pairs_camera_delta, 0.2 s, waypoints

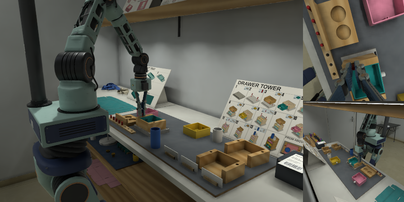R -53 60 1293, 1 97 24, 84 -14 53, 9. Base. Camera 466, -1 -97 -24

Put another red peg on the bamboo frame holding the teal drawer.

position x=+0 y=+4 z=+1 grip=-9 | base forward=+0 left=+0 turn_left=+0.0
